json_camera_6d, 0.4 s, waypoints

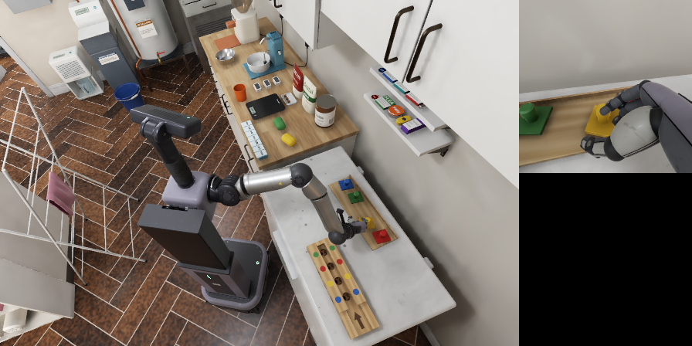R 430 201 1241, 17 -24 96, 98 12 -15, 22, tips 13 15 104, 13 63 105, 5 37 62, -8 34 56. Base. Camera 1267, -12 -56 -82
{"arm": {"position": [0.430, 0.201, 1.241], "rotation": [0.074, -0.965, -0.253, 0.982, 0.115, -0.150], "gripper": 0.022, "thumb": [0.013, 0.015, 0.104], "index": [0.013, 0.063, 0.105], "middle": [0.005, 0.037, 0.062], "ring": [-0.008, 0.034, 0.056]}, "base": [0.000, 0.000, 0.000]}

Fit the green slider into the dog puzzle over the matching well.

{"arm": {"position": [0.468, 0.100, 1.317], "rotation": [-0.203, -0.915, -0.350, 0.977, -0.211, -0.016], "gripper": 0.022, "thumb": [0.013, 0.015, 0.104], "index": [0.012, 0.064, 0.105], "middle": [0.005, 0.037, 0.062], "ring": [-0.008, 0.034, 0.056]}, "base": [0.000, 0.000, 0.000]}
